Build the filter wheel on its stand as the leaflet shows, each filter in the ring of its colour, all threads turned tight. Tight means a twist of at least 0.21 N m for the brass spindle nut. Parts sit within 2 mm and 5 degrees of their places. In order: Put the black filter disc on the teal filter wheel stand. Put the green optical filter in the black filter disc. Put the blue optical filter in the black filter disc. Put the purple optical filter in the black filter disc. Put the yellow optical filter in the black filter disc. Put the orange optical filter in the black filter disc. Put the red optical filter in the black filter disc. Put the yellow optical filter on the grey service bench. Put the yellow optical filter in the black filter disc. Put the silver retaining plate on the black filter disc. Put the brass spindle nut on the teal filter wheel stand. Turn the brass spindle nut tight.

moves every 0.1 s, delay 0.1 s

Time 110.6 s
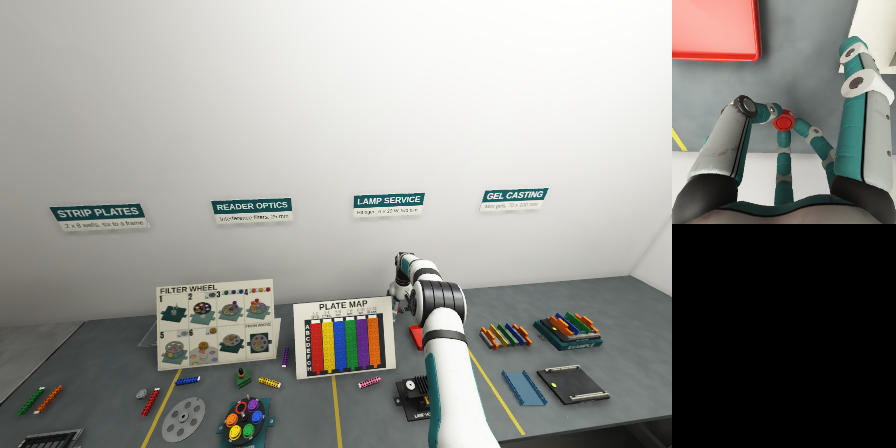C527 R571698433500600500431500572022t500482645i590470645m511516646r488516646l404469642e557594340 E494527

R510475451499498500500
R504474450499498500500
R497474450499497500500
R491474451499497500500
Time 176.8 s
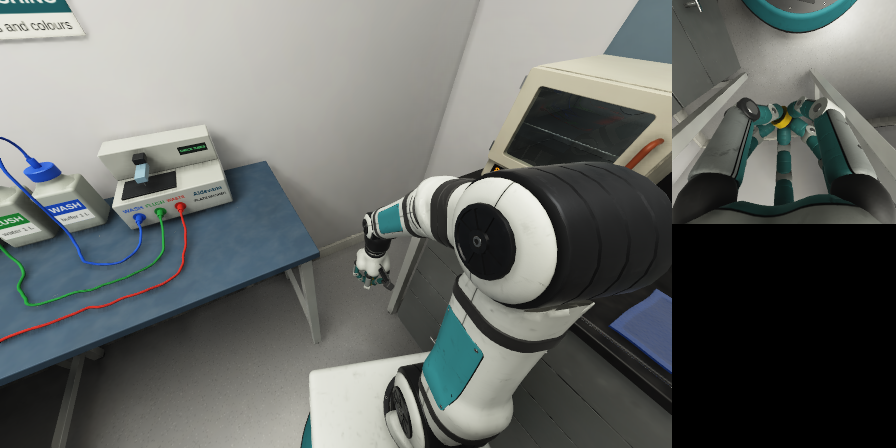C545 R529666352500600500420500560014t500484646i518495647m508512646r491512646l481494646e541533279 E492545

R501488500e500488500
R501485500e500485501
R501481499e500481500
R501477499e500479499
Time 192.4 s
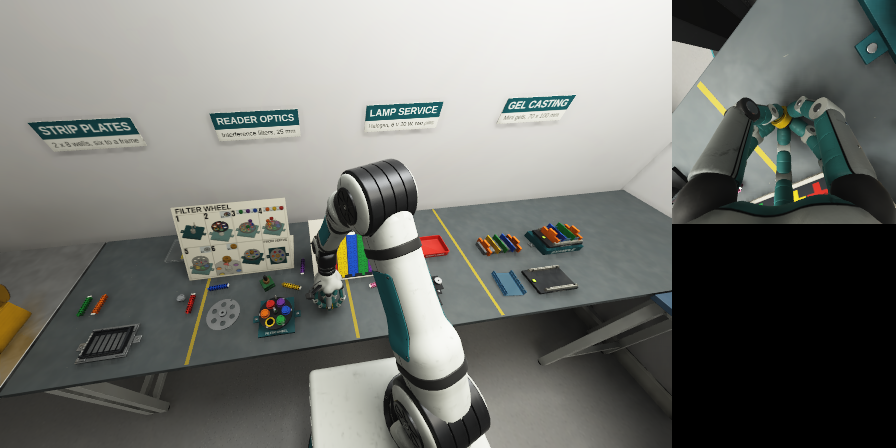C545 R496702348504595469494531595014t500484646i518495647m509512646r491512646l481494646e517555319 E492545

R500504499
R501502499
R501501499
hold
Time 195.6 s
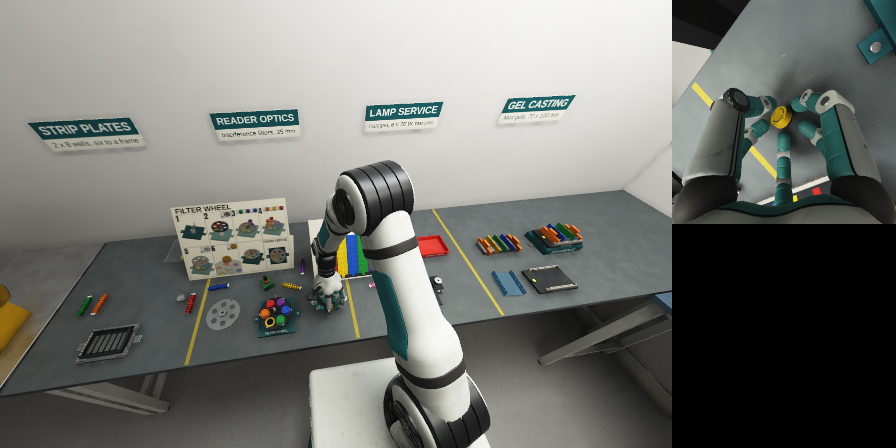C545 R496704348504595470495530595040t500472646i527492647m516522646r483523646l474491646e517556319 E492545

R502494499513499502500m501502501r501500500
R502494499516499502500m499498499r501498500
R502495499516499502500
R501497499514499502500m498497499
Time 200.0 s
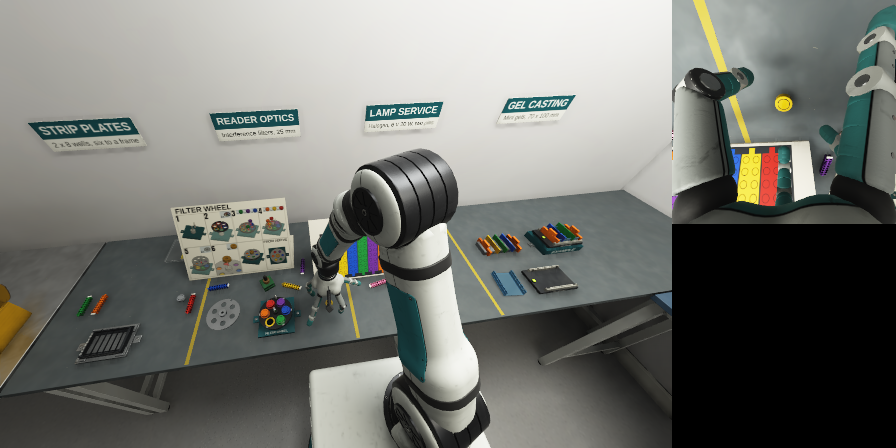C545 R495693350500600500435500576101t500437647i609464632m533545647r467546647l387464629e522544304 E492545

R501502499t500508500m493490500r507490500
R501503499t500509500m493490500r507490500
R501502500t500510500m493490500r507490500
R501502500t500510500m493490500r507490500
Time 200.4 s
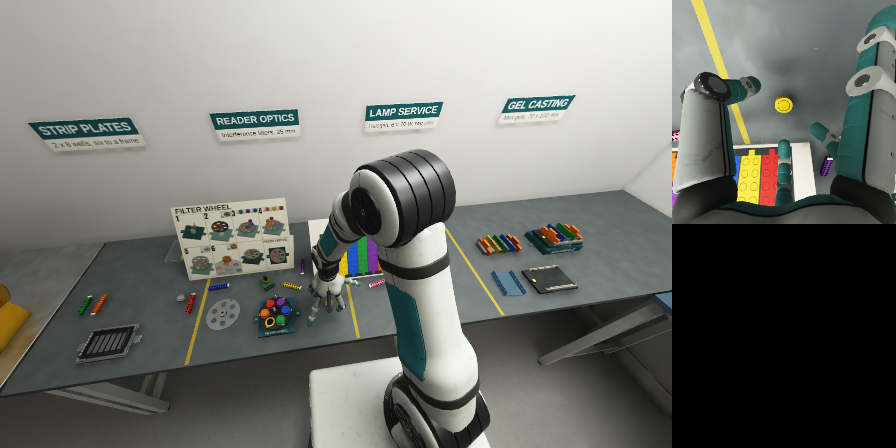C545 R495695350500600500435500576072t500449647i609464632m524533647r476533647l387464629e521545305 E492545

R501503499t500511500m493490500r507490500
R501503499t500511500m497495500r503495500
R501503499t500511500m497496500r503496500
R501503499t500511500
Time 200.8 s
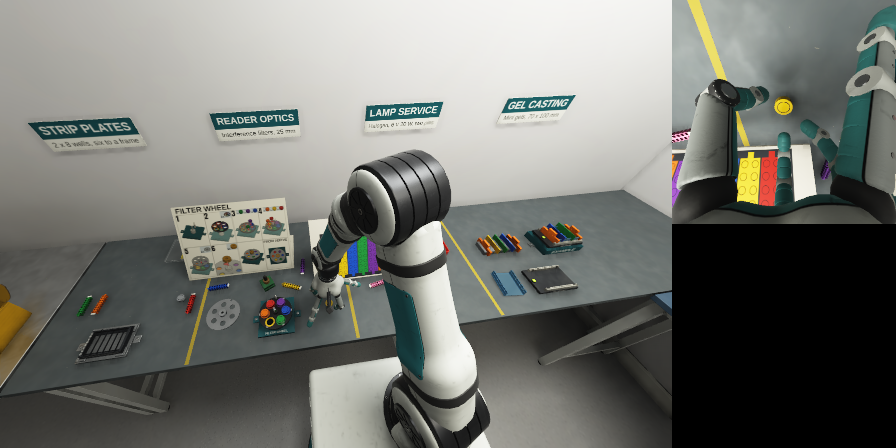C545 R495696350500600500435500576049t500461647i609464632m517524647r483524647l387464629e521545306 E492545

R501503499t500503499m498497499r502497499
R501502499t500512495i501500499m492490495r508490495l502500502
R501502500t500502500i503499497m500500499r500500499l500500499
R501503500t500502501m502502501r498502501
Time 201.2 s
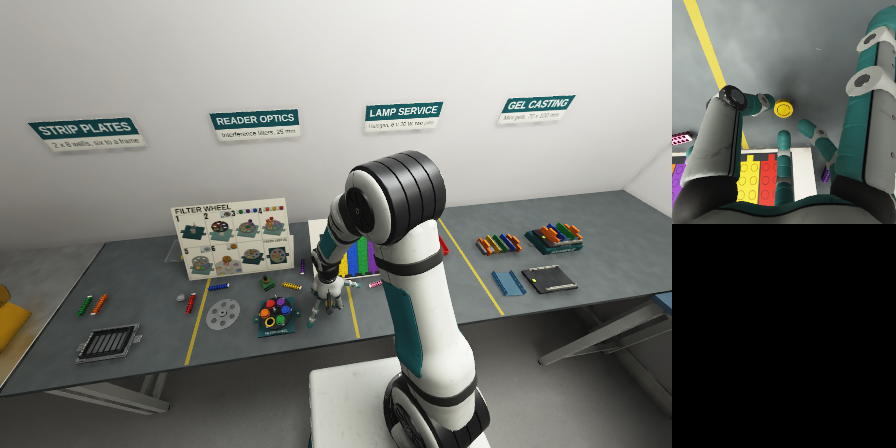C545 R495698350500600500435500576036t500471645i609465633m514519646r486520646l388464630e520546307 E492545

R501503499t500501500m501500500r500499500l500500499
R501503499t500513494i501500499m493490495r507490495l501500501
R501503499t500499501i504499496m501501501r499501501l496499497
R501502499t500496503i503499498m503505502r496505502l497499497
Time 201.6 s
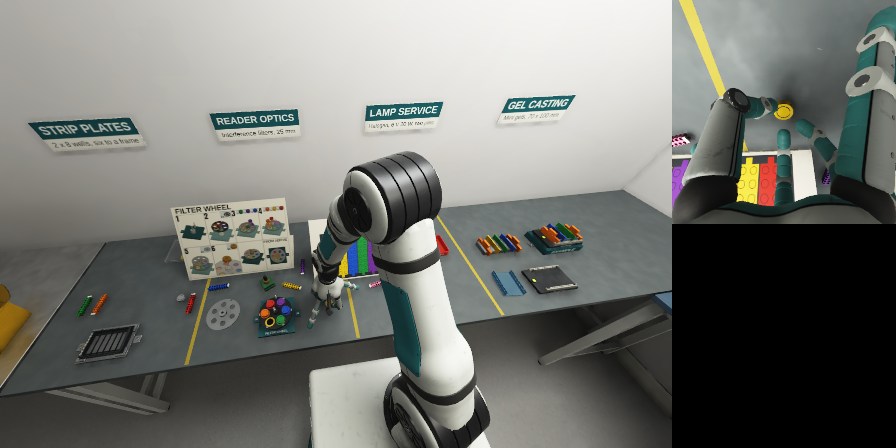C545 R495699351500600500435500576022t500480642i608465633m511515643r489515643l392465633e519547308 E492545

R501502499i502499498l496499496
R501503499i504499496l496499496
R501503499i503499497l496499496
R501503499
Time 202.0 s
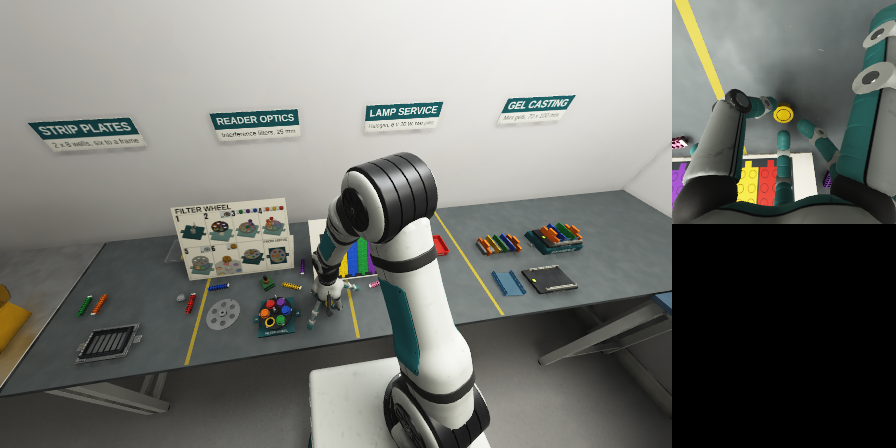C545 R495701350500600500435500576037t500473647i611464631m515521646r484521646l390465632e519548309 E492545

R501503499
R501503500
R501502500
R502502499
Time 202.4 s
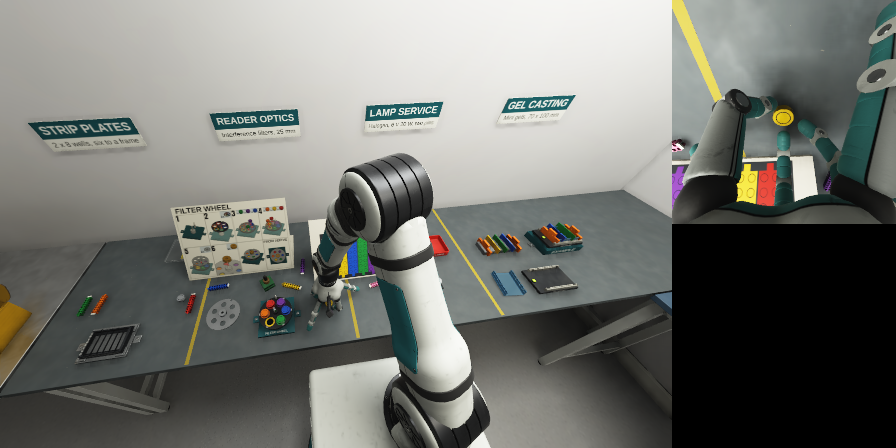C545 R495702350500600500435500576038t500473647i613464629m516522646r484521646l390464632e518549310 E492545

R502503499
R501503499
hold
R501500499
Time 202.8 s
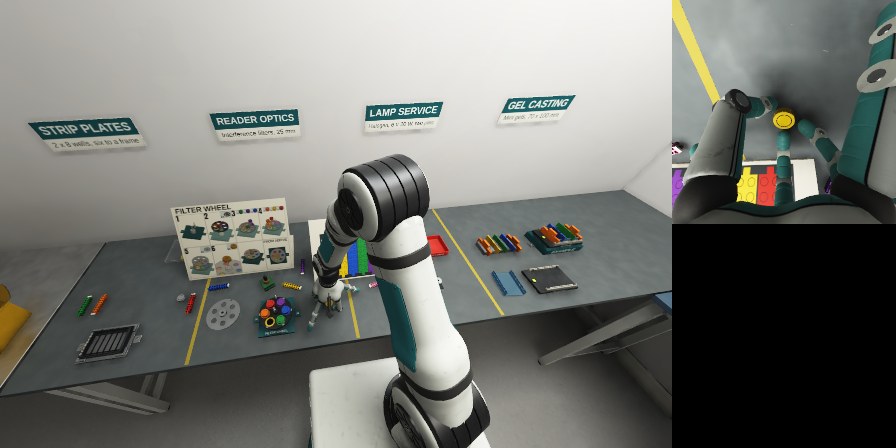C545 R495704350500600500435500576038t500473647i613464629m516522646r484521646l390464632e517550311 E492545

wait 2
Rt500502500r501500500l497499497
Rt500505500m498497500r503497500
Rt500505500
Rt500505500m498497500r503496500
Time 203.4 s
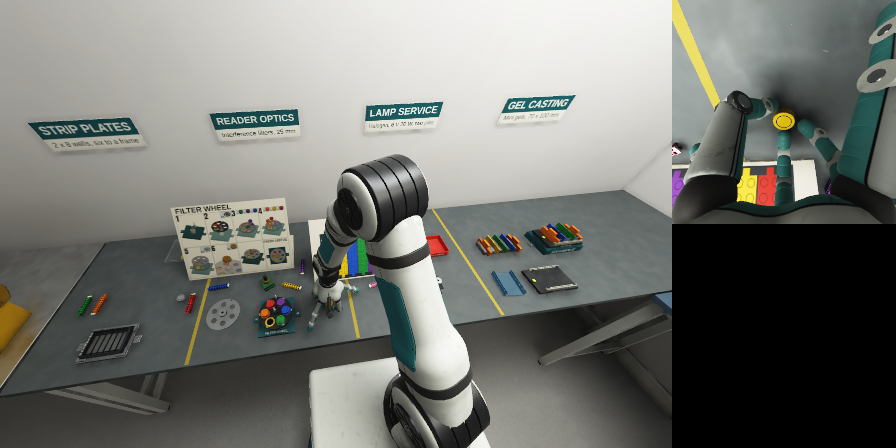C545 R495704350500600500435500576034t500476647i613464629m515521646r485520646l390464632e517550311 E492545

Rt500504500m497496500r503496500
Rr502496500
Rm500499500r500499500
Rt500508496i498501502m497496497r503495497l499499499
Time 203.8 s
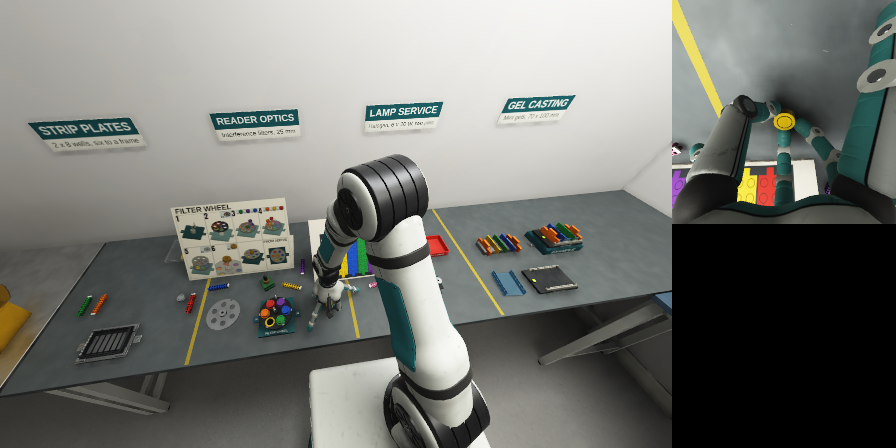C545 R495704350500600500435500576025t500480647i613464629m512517647r488517647l390464632e517550311 E492545

Rt500514492i494502505m494491494r507491494l502500501
Rt500517490m492489493r509488492l505501504
Rt500517490i494502505m491488493r509487492l506502505
R501497499i494502505m491488492r509487491l506502505
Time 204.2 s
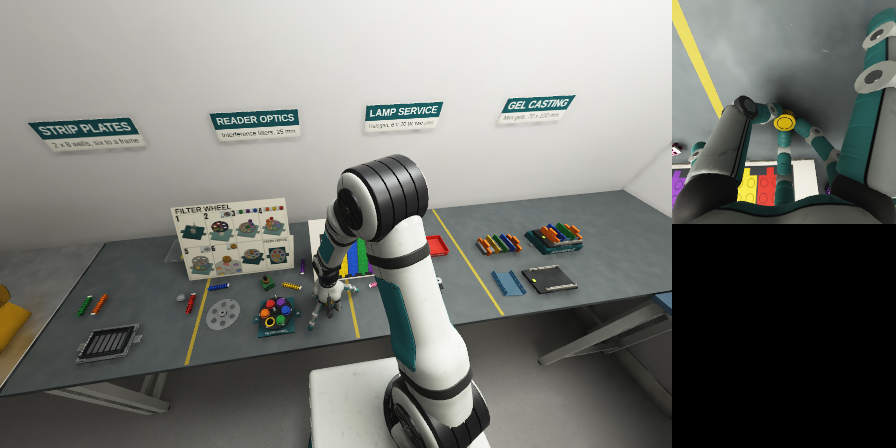C545 R495704350500600500435500576022t500483646i608465633m512516645r489516646l393465634e517550311 E492545

R501494499i494502505l506502505
R501490499i494502504l506502504
R501487499i494502504
R501486499i493502504
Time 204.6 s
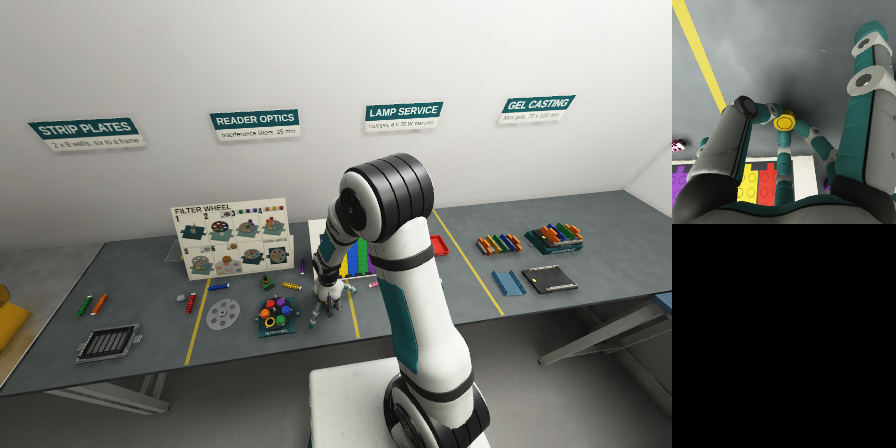C545 R495701350500600500435500576022t500483646i600468639m512516645r489516646l401468640e519548309 E492545

R501487500i493502504l504502502
R501491500i493502504l505502503
Ri494502503l505502503
Rl505501502
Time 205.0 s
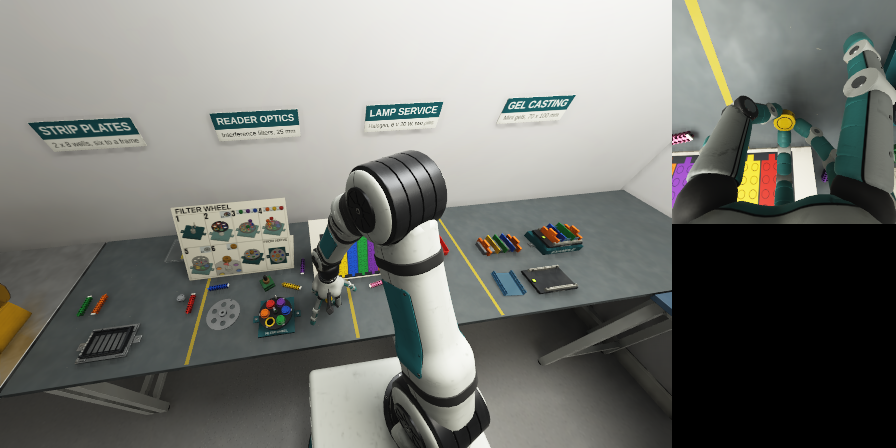C545 R495697350500600500435500576022t500483646i593470643m512516645r489516646l405469643e520546307 E492545

hold
R500499499500499500500i498500501l503501501
R495494497500494500500
R489488493500488501500
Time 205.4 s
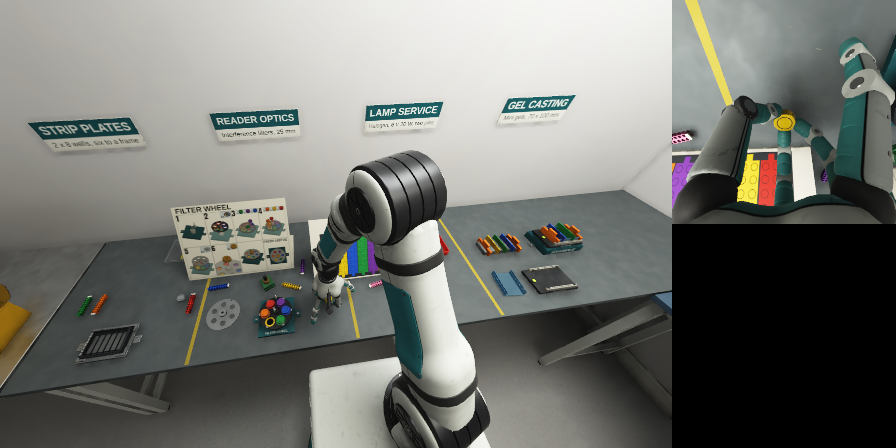C545 R495697350501600500434500575022t500483646i589471645m512516645r489516646l410470644e520546306 E492545

R481485489500479501500
R475484486500472500500
R470483485500470500500
R469484485499470500500
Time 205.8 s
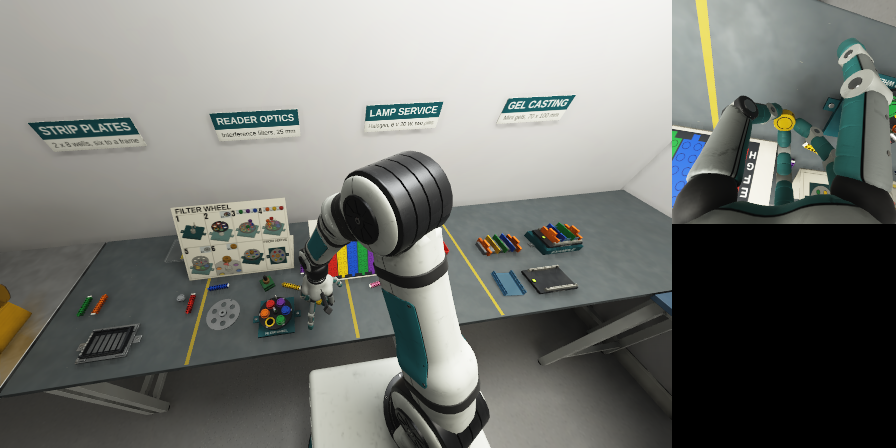C545 R485691346500600500413500548022t500483646i589471645m512516645r489516646l410471644e519543301 E492545

R468485484499469500500
R467486484500469501500
R465488485500469501500
R465491485500469501500
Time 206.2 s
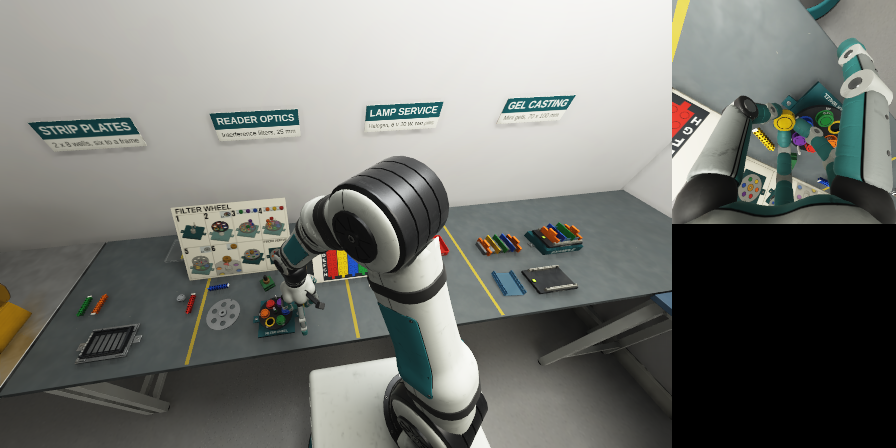C545 R469684338500600500400500498022t500483646i589471645m512516645r489516646l410471645e514542294 E492545

R464494486500469501500m491489492r509487491l501500501
R464496487500470500500
R465498490500470500500
R469500491499470501500
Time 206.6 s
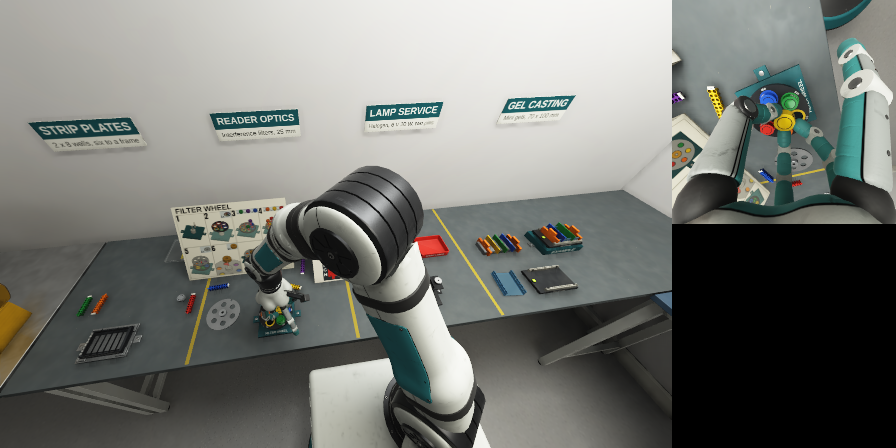C545 R453682333501600500412501453022t500483646i589471645m511516645r489516645l411471645e507544292 E492545

R478505493499475501500
R488509496500482501500
R496507498500490501500
R500502499
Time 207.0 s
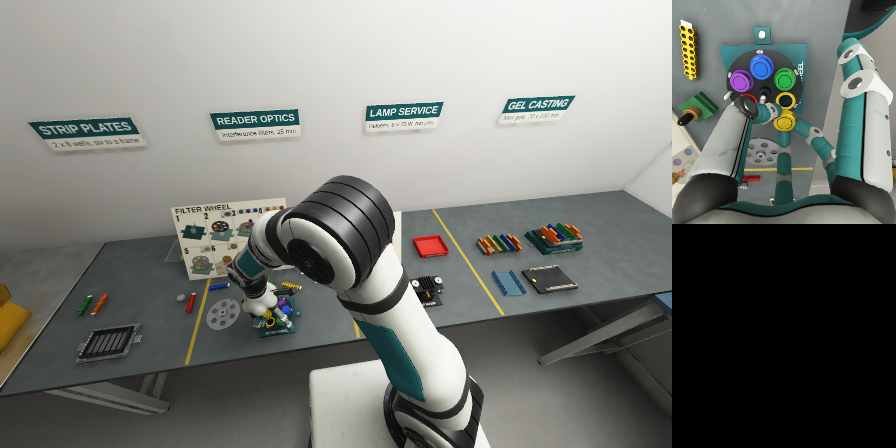C545 R446685331500600499428500431022t500483646i589471645m511516645r489516645l411471645e503547293 E492545

hold
hold
R501504499m491490493
R502510499
R502513499
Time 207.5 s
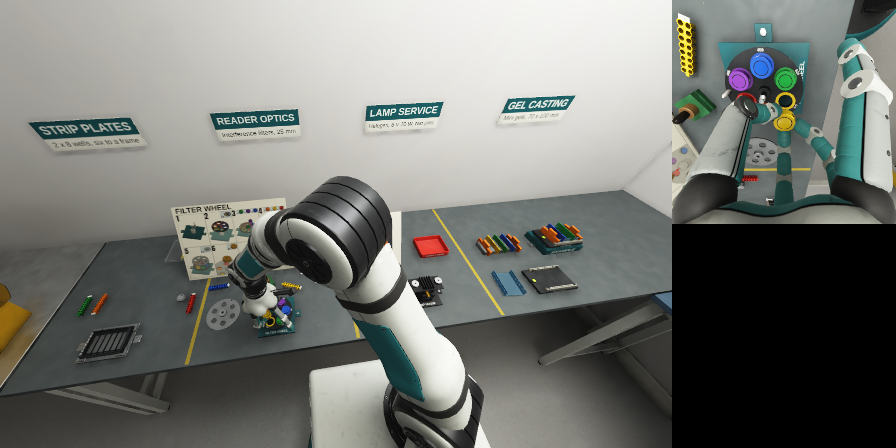C545 R446687331500600499429499430022t500483646i589471645m511516645r489516646l411471645e501548294 E492545

R502514499
R502513499
R501510499
R501507499
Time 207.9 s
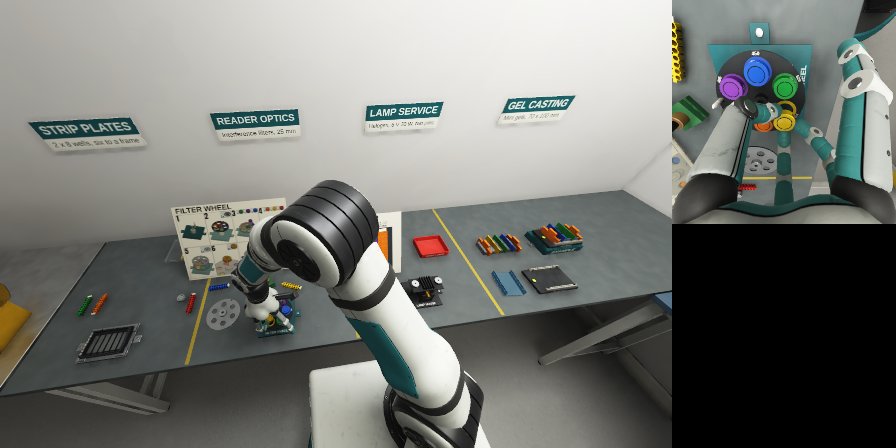C545 R446693331500600499429499430022t500483646i589471645m511516645r488516646l411471645e499550295 E492545

R501505499
R501503499
R501502499
hold
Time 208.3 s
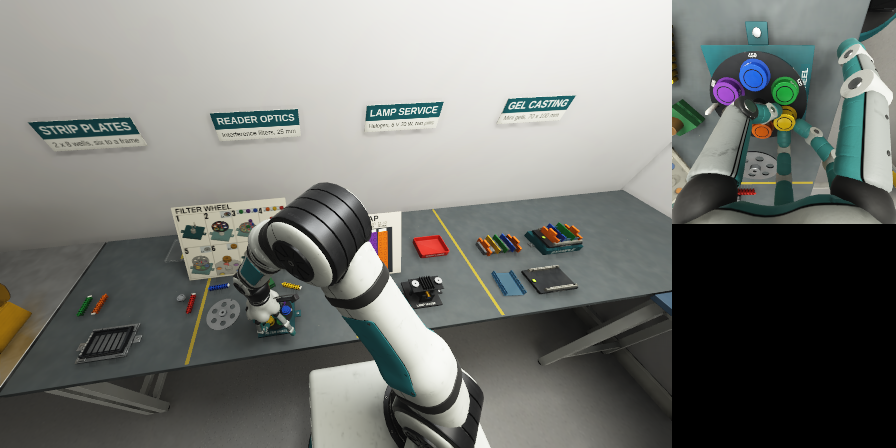C545 R446696331500600499429499430022t500483646i589471645m511516645r488516646l411471645e498552296 E492545

hold
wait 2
Rt500509495m495494496r506492495
Rt500501500m500499500r501499500
Rt500499500m500501500r500501500
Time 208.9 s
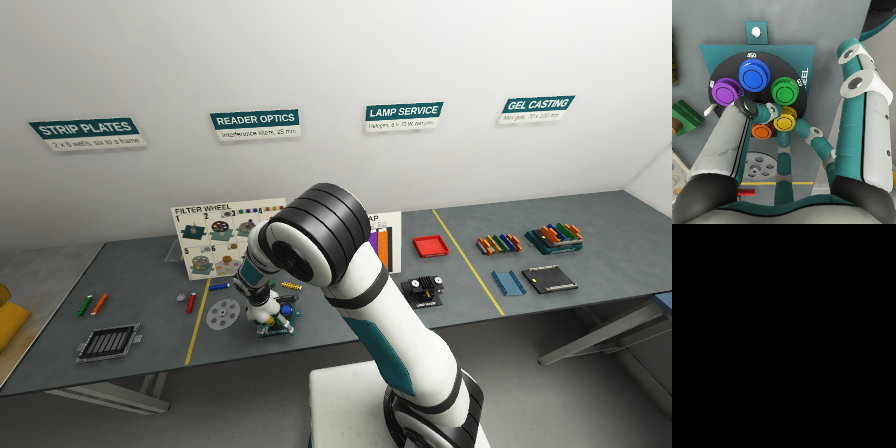C545 R446696331500600499429499430022t500482646i589471645m511517645r488516646l411471645e497552297 E492545

Rm500501500
Rt500500499r500501499
Rt500499500m501501500r499501500
Rt500499500r499501500
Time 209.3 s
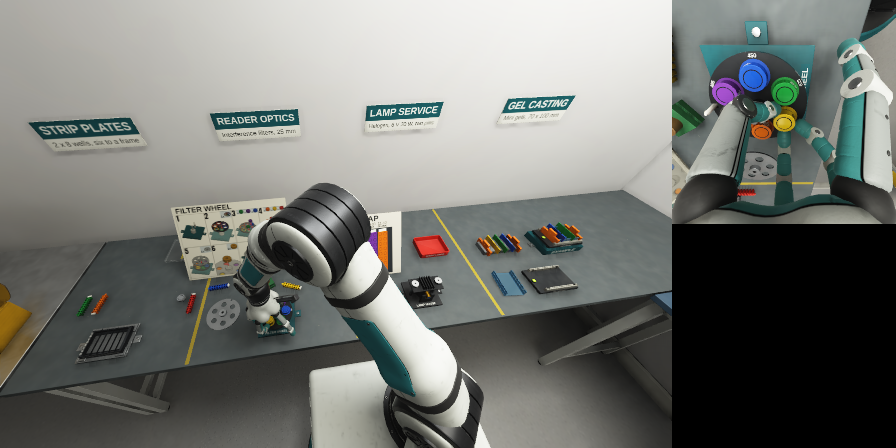C545 R446696331500600499429499430026t500481646i589471645m512518645r488518646l411471645e497552297 E492545

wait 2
Rm499499500r500499500
R501497500
R501493500
R501490499t500499500i504499498l496499498
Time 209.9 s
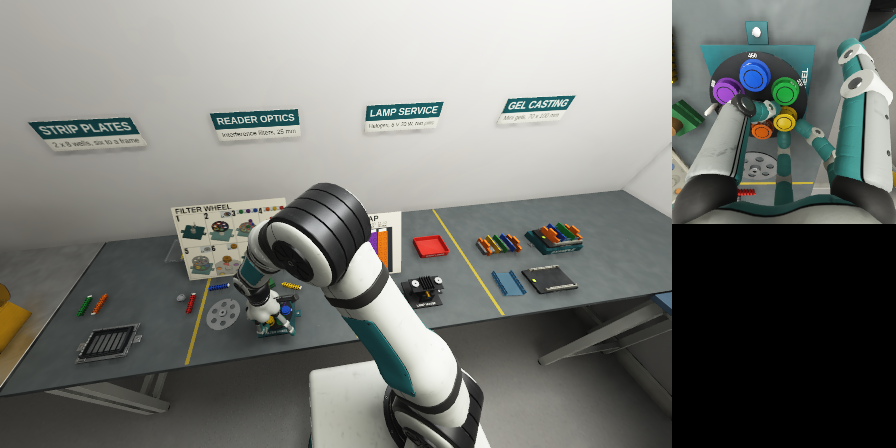C545 R446695331499600499429499430027t500480646i589471645m512518646r487518646l411471645e498551296 E492545

R502489499501500500500i506498497l494498497
R501491499t500498500i513496493m501501500r500501500l487496492
R501495499i515495491m502501501l487496492
Rt500498501i513496491r499501501l487496491
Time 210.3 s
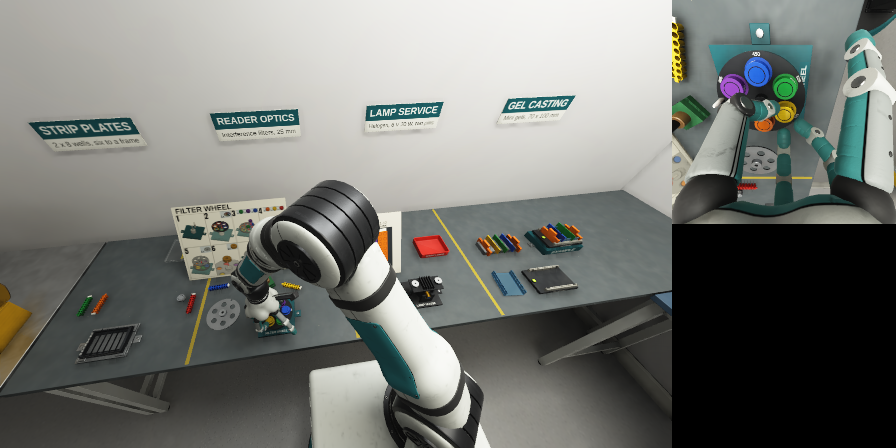C545 R446692331500600500429500430028t500478646i601467639m512518646r487518646l400467639e500550295 E492545

Ri508498493m501501501r499501501l489497491
Ri506498495l492498493
Rt500503500i506498494m499498500r502498500l494498495
Rt500507500m496495500r504495500
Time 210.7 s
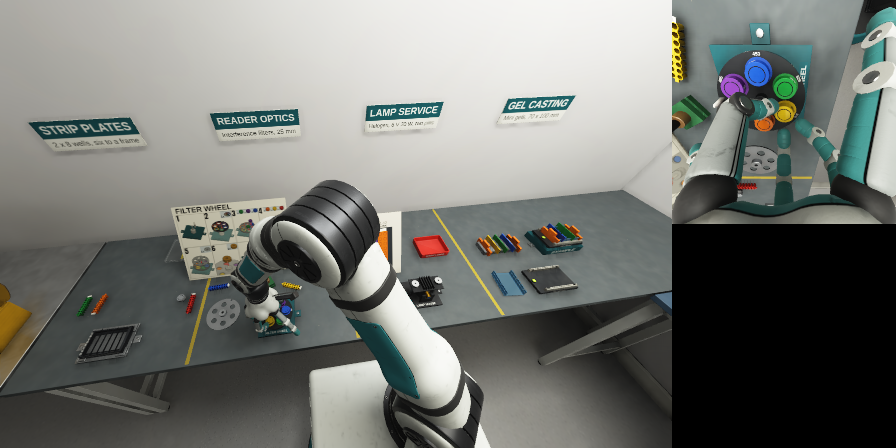C545 R446692331500600500429500430031t500477647i610464632m513519647r486519647l389464631e500550295 E492545

Rt500510500m495492500r506492500
Rt500506500m497496500r503496500
Rt500506500m497495500r503495500
Rt500504498m498497498r502497498
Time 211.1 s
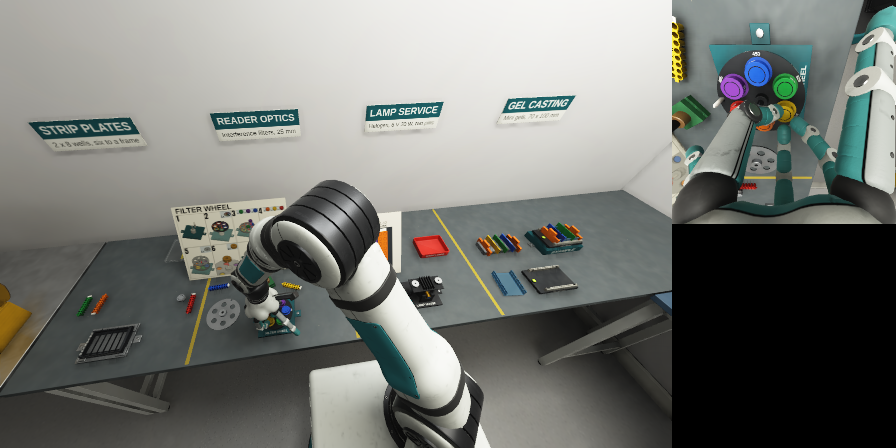C545 R446692331500600500429500430015t500486647i609465633m509513647r491513647l387463629e500550295 E492545

Rt500513492i502500498m493490493r507490493l503501502
Rt500501500i504499496m498498500r502498500l501500500
R501500499t500505498i503499497m497496498r503496498l501500501
R500502498t500507496i499500500m494494496r506494496l505502504
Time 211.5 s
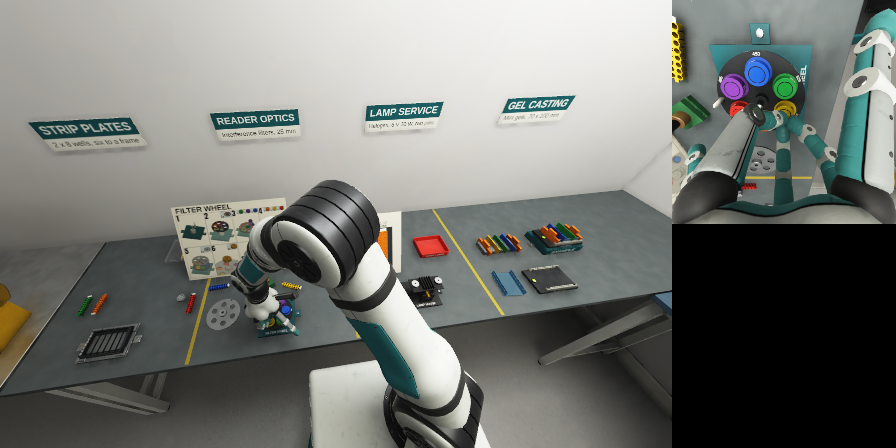C545 R446692331500600500429500430003t500492645i608465634m507508645r493508645l388464630e500550295 E492545

R499504497t500496502i502499498m500502501r500502501l499500499
R500505498
R501505499
R501504499
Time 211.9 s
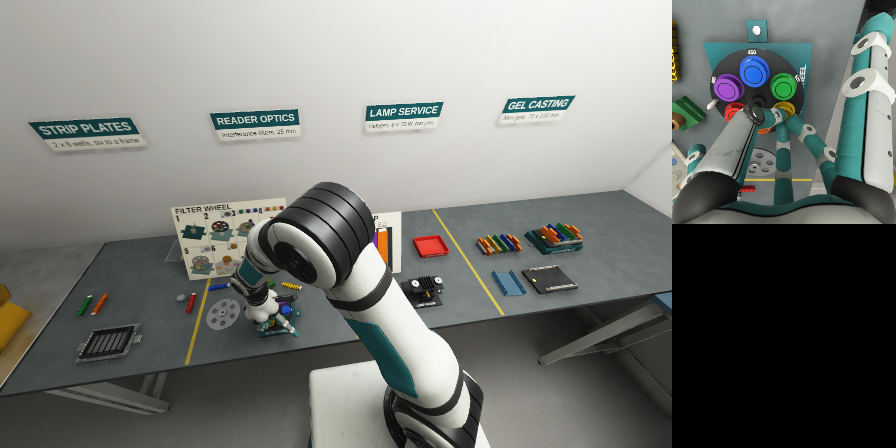C545 R446694331500600500429500430005t500491645i606465635m507508646r493508646l389464630e499551295 E492545

R501504499
R501505499t500496502r500501501
hold
Rt500495503m499501501
R502504500
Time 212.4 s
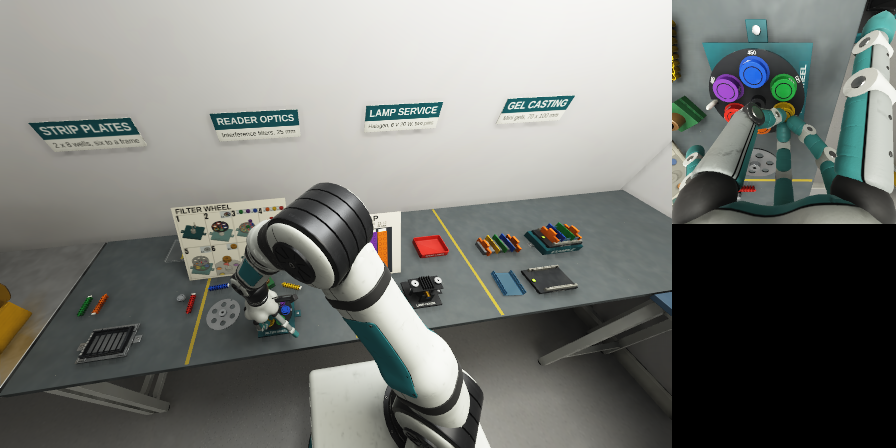C545 R445694331499600500429500430005t500491645i607465635m507508646r493508646l388464629e498551296 E492545

R502501500t500494503r500502501
R502498500m499502501r500502502
R502495500
R502489499t500495503
R501482499t500500501m500500499r501500499
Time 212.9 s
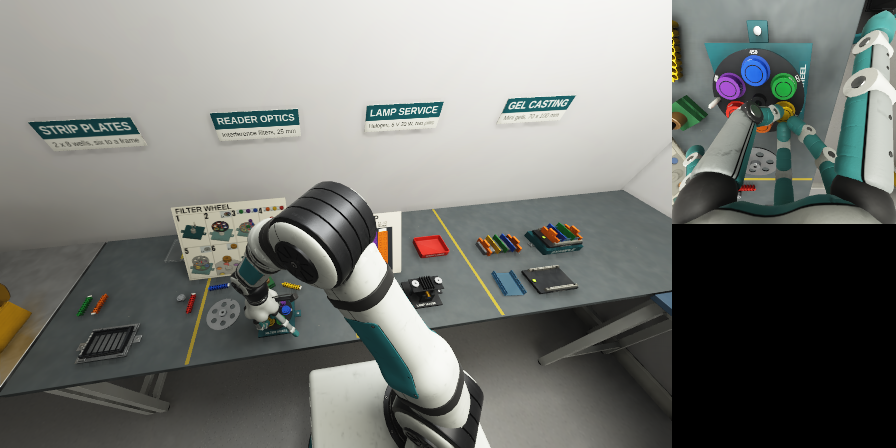C545 R446693331500600500429500430010t500486648i607465635m507510647r492510648l388464629e499550295 E492545

R501478499t500503499
R501477499
R501482499
R501490499t500501499
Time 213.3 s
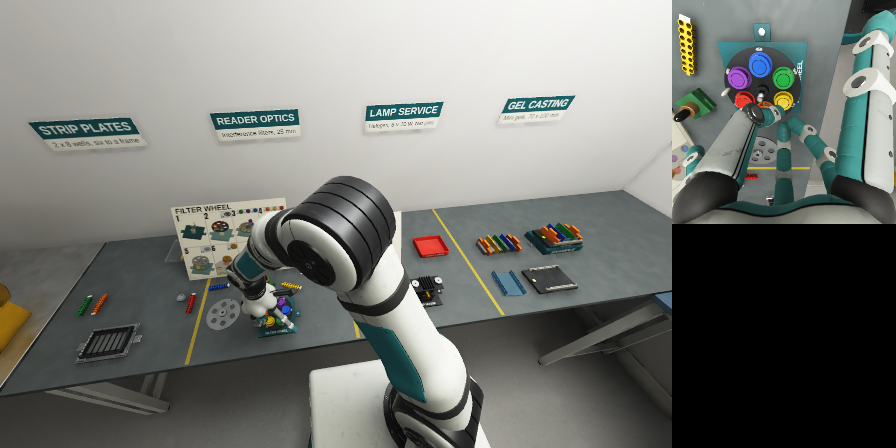C545 R446684331499600500429500430009t500488647i607465635m507510646r493510647l388464629e503546292 E492545

hold
hold
hold
Rt500497501i506498494m501502501r499502501l500500501
Rt500480506i500500499m511516506r489516506l506502505
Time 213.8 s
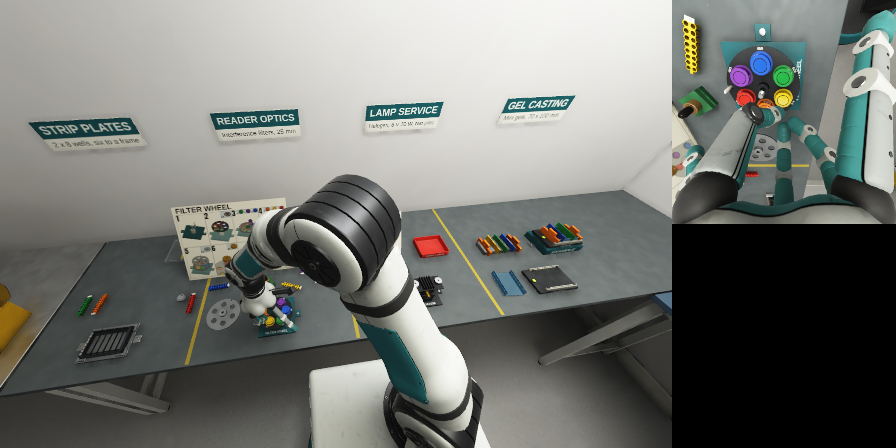C545 R446682330500600500429500430008t500488647i607465635m507510646r493510647l388464629e504546291 E492545

Rt500452507i490503506m528539507r472539507l516505512
Rt500442503i482506511m539554501r461554501l523507515
Rt500447496i483506509m535548495r465548494l521507513
Rt500464492i490503504m522530492l513504507
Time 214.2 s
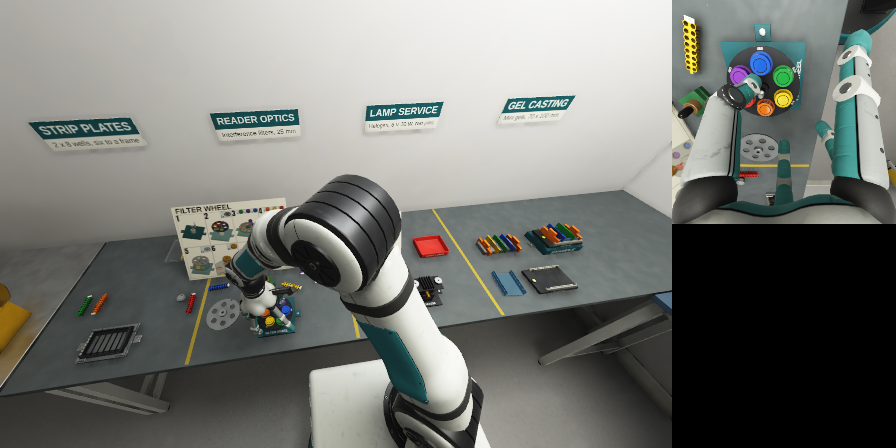C545 R446683330500600500429500430113t500436654i591470645m538552654r462552654l405469642e504546291 E492545

Ri498501499
R501499500
hold
Rt500504500i501499498m499500500r500500499l502501500
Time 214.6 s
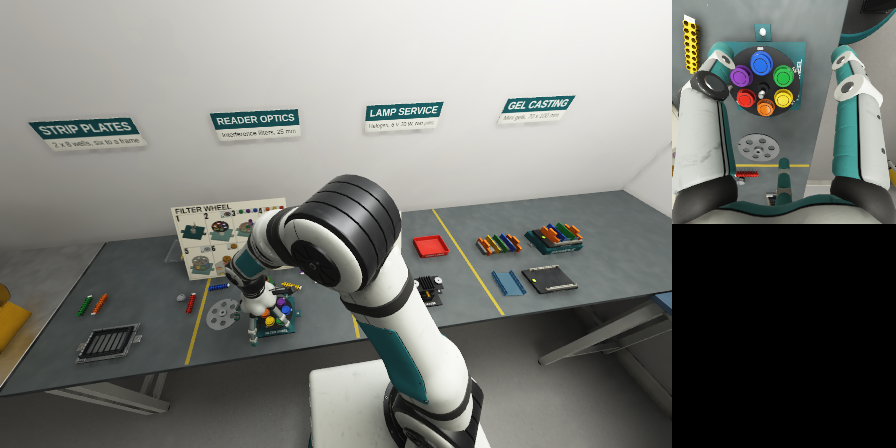C545 R446683331500600500429500430158t500409647i584473647m553573647r448572647l414472646e504546291 E492545

R492499501500502500500t500510500i497501499m497496500r502497499l505502500
R481499504500506500500t500513500i493502500m495494500r504494500l508503500
R469500507500510500500t500510500i491503500m494492500r505492500l509503500
R460501509500514500500t500507500i490503500m494492500r506492500l510503500
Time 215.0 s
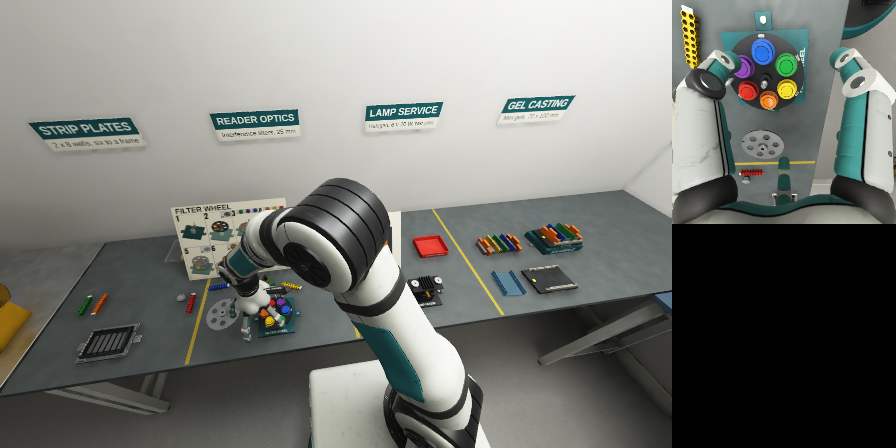C545 R440683332500600500425500434148t500421647i579474647m549567647r451568647l421474647e502547292 E492545

R455502509500516500500t500505500i490503500m494492500r506492500l510503500
R454503509500516500500t500504500i490503500m494491500r506492500l510503500
R455505508500515500500t500504500i490503500m494491500r507491500l510503500
R456508507500515501500t500505500i489504500m494491500r507491500l511503500
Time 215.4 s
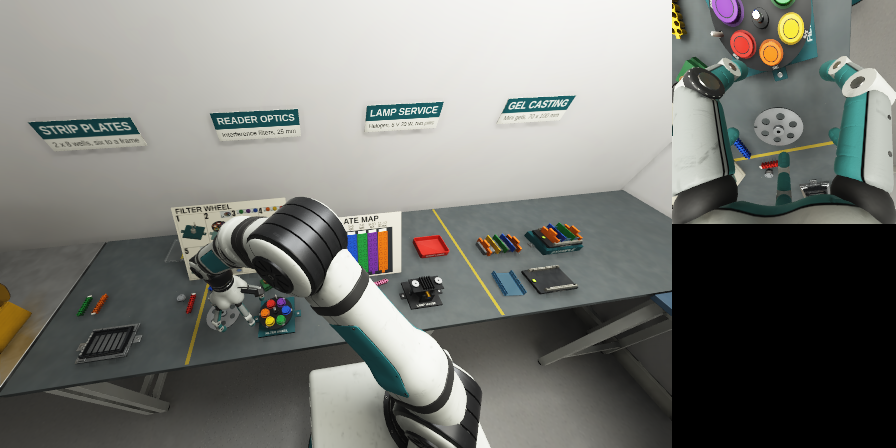C545 R420684336501600500411501454127t500428647i567478647m541557647r458557647l433478647e491557296 E492545

R456512508500515501500t500507500i489504500m494491500r507491500l511504500
R459515511501515501500t500508500i489504500m493491500r507491500l511504500
R471518509501513501500t500508500i489503500m493491500r507491500l511504500
R484518504500510501500t500508500i489503500m493491500r507490500l511504500
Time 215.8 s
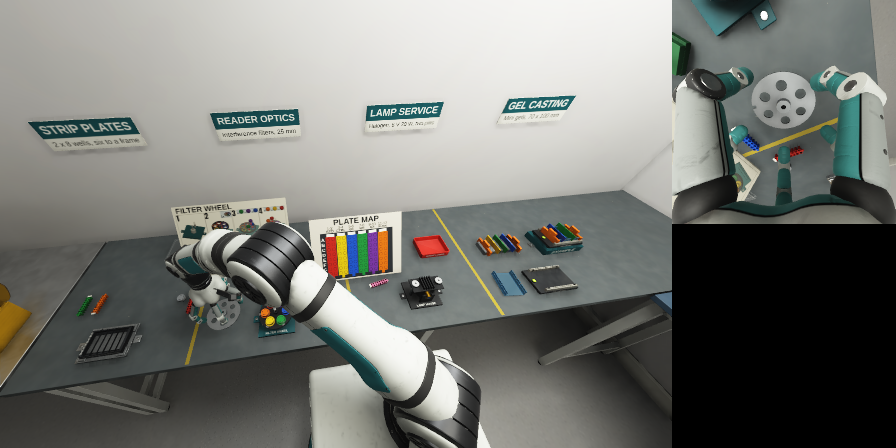C545 R402690340501600500403501475103t500436647i554483647m534546647r467547647l446483647e479571299 E492545

R494511501500506501500t500508500i489504500m493490500r507490500l511504500
Rt500508500i489504500m493490500r507490500l511503500
Rt500509500i489504500m493490500r507490500l511503500
Rt500510500i489504500m493490500r507490500l512503500
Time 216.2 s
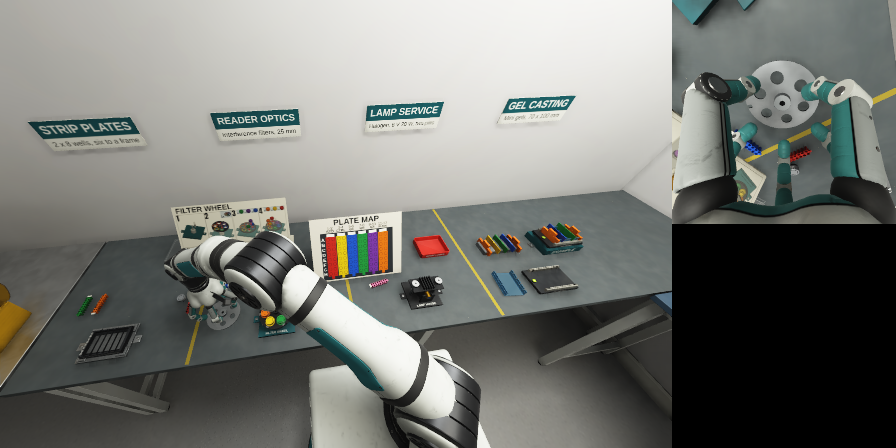C545 R399695341500600500402500482078t500446647i541487647m525535647r475535647l459487647e476578301 E492545

Rt500511500i489504500m493491500r507491500l512504500
Rt500511500i489503500r506491500l511504500
R502501499t500511500i494502500m496495500r503495500l505502500
R502505499t500511500i496501500m497496500r502496500l504501500
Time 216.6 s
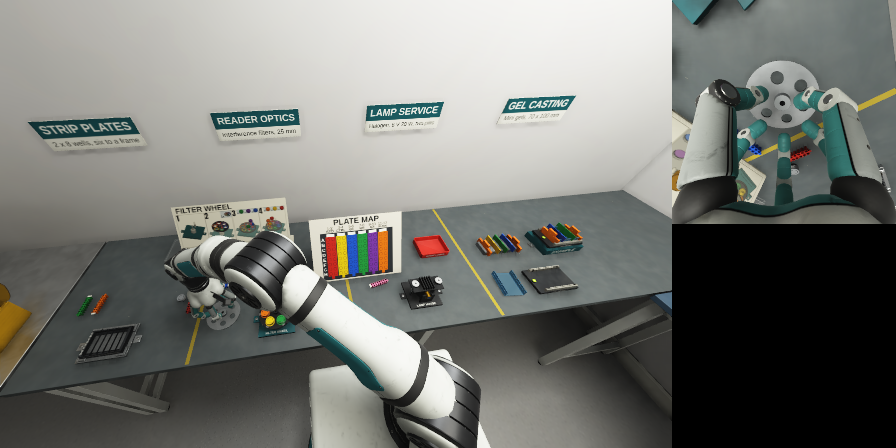C545 R399695341500600500402500482052t500460647i529491647m518525647r482524647l472491647e476578301 E492545

R503507499t500511500
R503507500t500506500
R502507500t500502499i497501499m498497499r502498499l503501499
R502507499t500502500i499500500m500499500r501500500l500500499
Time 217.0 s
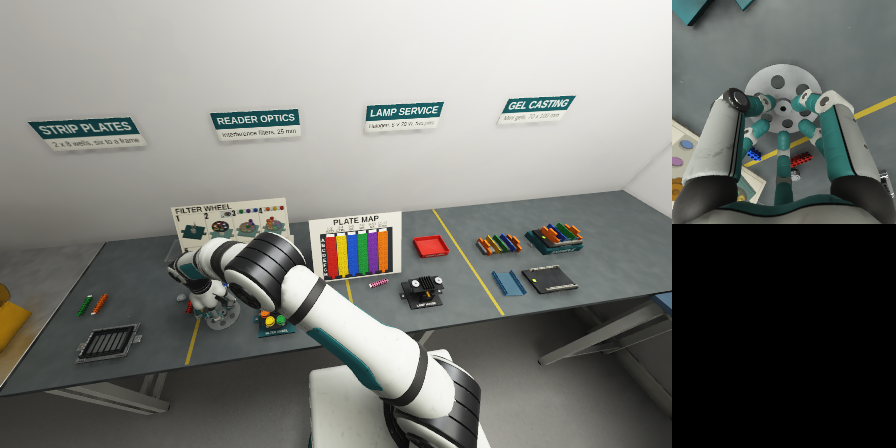C545 R399698341500600500402500482040t500471647i526492647m516522647r484522647l474491647e475579301 E492545

R502507499t500502500
R502508499t500502500m501501500l499500500
R502508499
R501507499
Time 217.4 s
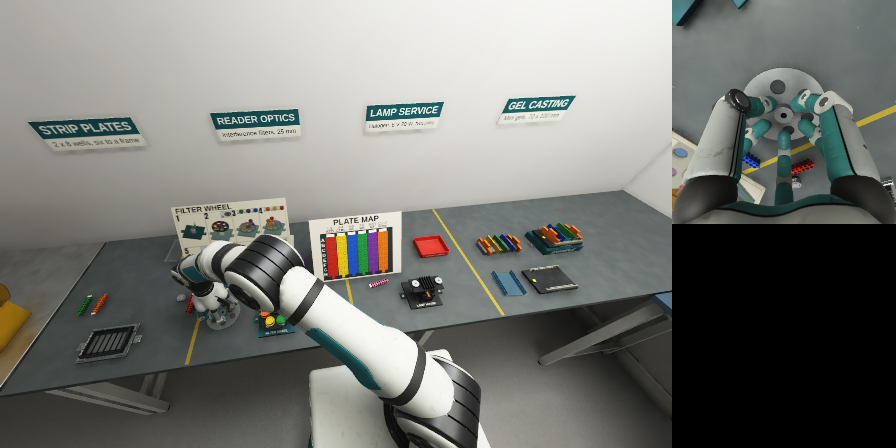C545 R400702341500600500402500482038t500473647i525492647m516522647r485522647l475492646e474581302 E492545

R501505499
R501503499
R501502499
hold
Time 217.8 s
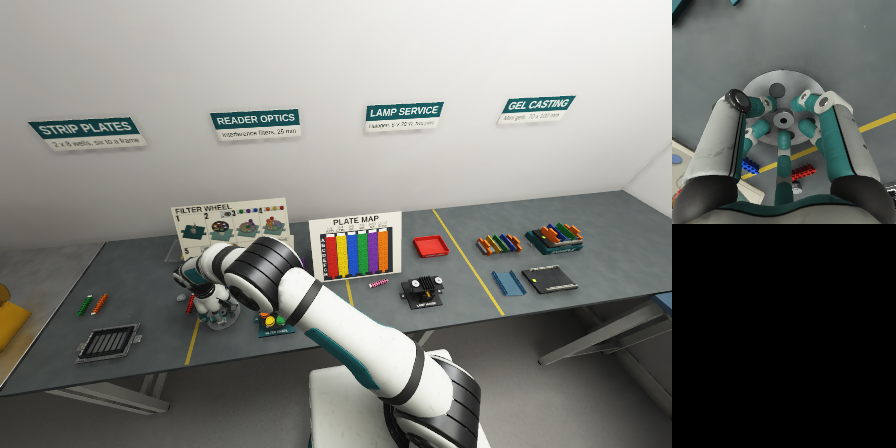C545 R400704341500600500402500482038t500473647i525492647m516522647r485522647l474492646e474582302 E492545

Rr499500500
hold
Rt500501500i499501500m499499500r500499500
Rt500504500i496502500m497497500r502497500l503501500
Rt500508500i493503500m495494500r505494500l506502500
Rt500510500i490503500m494492500r506492500l509503500
Rt500505500i495502500m497495500r503496500l510503500
